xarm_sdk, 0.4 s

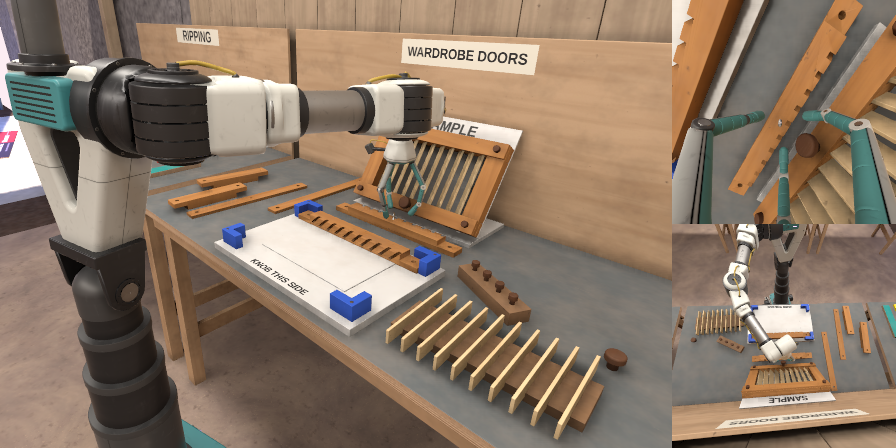R 715 -232 57, 0 0 -100, 97 -24 0, 67, tips 0 -40 200, 34 19 200, -35 20 199. Base. Camera -351 -692 549, 77 47 -42, 53 -85 0
arm.set_servo_cartesian([714.6, -232.0, 56.8, -179.9, -0.2, 76.0])
arm.set_gripper_position(323)
arm.move_thumb(0.0, -40.1, 199.8)
arm.move_index(33.9, 19.3, 199.6)
arm.move_middle(-34.7, 19.7, 199.5)
base.move(0.0, 0.0, 0.0)

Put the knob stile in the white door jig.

arm.set_servo_cartesian([714.5, -231.4, 35.3, -180.0, -0.2, 76.0])
arm.set_gripper_position(326)
arm.move_thumb(0.0, -40.4, 200.0)
arm.move_index(34.3, 19.6, 199.5)
arm.move_middle(-35.1, 19.8, 199.4)
base.move(0.0, -0.1, 0.0)
